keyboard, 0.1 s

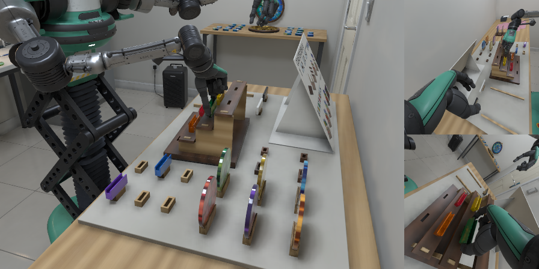R 29 351 856, 20 98 -5, 26 0 97, 44, tips 15 7 124, 15 86 125, 6 45 63, -10 42 56, -22 42 51. L 205 186 1289, -34 92 -17, -45 0 89, 40, tips 15 -19 125, 23 -74 125, 6 -74 125, -10 -40 66, -22 -39 59. Base. Camera 501, 0 46 89, 100 -1 0

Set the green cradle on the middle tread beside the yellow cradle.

R> f1 x15
